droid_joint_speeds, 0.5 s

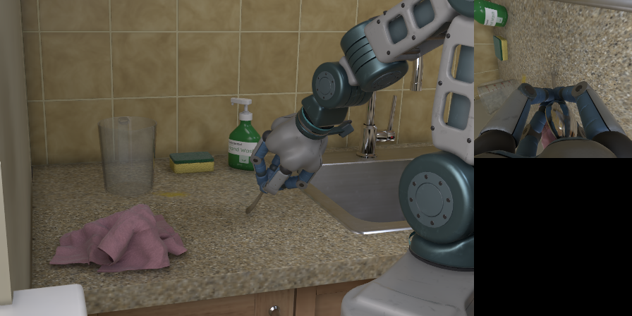R joints 126 -69 -11 143 -1 9 -136, 179 -460 999, 36 -53 -77, 28 85 -45, 0, tips 0 -7 155, 11 0 156, 0 11 156, -6 0 157. Torso joints 585. Camera 263 616 1355, -2 -96 -28, -100 2 3

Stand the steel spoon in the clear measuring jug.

[-0.06, -0.13, -0.06, -0.31, 0.17, 0.38, 0.56, 1.00, 0.000, 0.000, 0.000, 0.000, 0.000, 0.000, 0.000, 0.000, 0.000, 0.000, 0.000, 0.000, 0.000]
